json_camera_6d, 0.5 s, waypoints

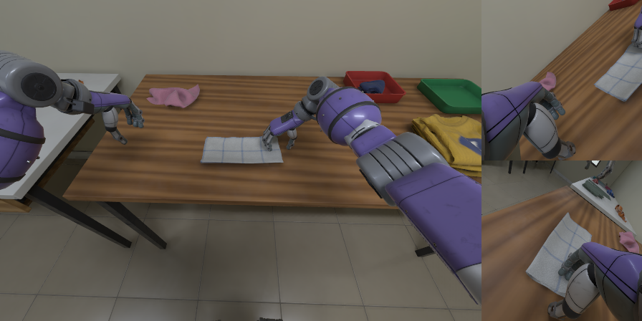R 137 -49 661, 7 62 78, -100 3 6, 49, tips 15 15 124, 21 79 125, 4 79 125, -13 80 122. L -294 -78 499, 0 62 78, -26 76 -60, 50, tips 15 -15 124, 21 -79 125, 4 -79 126, -13 -79 122. Base. Head 0 52. Camera 507, 0 -62 -78
{"right": {"position": [0.137, -0.049, 0.661], "rotation": [-0.019, 0.784, -0.621, -0.998, 0.026, 0.063], "gripper": 0.049, "thumb": [0.015, 0.015, 0.124], "index": [0.021, 0.079, 0.125], "middle": [0.004, 0.079, 0.125], "ring": [-0.013, 0.080, 0.122]}, "left": {"position": [-0.294, -0.078, 0.499], "rotation": [0.967, 0.203, -0.155, -0.255, 0.756, -0.603], "gripper": 0.050, "thumb": [0.015, -0.015, 0.124], "index": [0.021, -0.079, 0.125], "middle": [0.004, -0.079, 0.126], "ring": [-0.013, -0.079, 0.122]}, "base": [0.000, 0.000, 0.000], "head": [0.000, 0.902]}

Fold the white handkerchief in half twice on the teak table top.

{"right": {"position": [0.133, -0.019, 0.643], "rotation": [-0.230, 0.766, -0.601, -0.971, -0.134, 0.200], "gripper": 0.050, "thumb": [0.015, 0.014, 0.124], "index": [0.021, 0.079, 0.125], "middle": [0.004, 0.079, 0.125], "ring": [-0.013, 0.080, 0.122]}, "left": {"position": [-0.293, -0.078, 0.499], "rotation": [0.967, 0.203, -0.155, -0.255, 0.756, -0.603], "gripper": 0.050, "thumb": [0.015, -0.014, 0.124], "index": [0.021, -0.080, 0.125], "middle": [0.004, -0.080, 0.125], "ring": [-0.013, -0.080, 0.122]}, "base": [0.000, 0.000, 0.000], "head": [-0.002, 0.902]}
